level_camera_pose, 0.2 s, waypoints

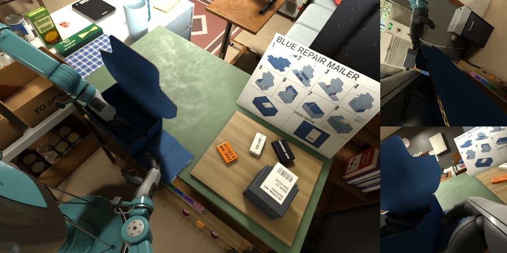R -114 660 235, -59 41 69, 77 4 64, 69, tips 15 5 125, 21 89 126, 4 89 125. L -212 703 426, 27 92 27, -76 4 65, 60, tips 11 -13 124, 19 -88 125, 4 -88 125. Base. Camera 720, 8 86 50, 100 -9 0
R471665309441541569577504564069t500500500i500500500m500500500 L447676357527592527424504565060t500500500i500500500m500500500 B500500500

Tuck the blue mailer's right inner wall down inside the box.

R471666303462542583592512536075t500496500i500504500m500504500 L446679358524593528423501564066t504505501i502500501
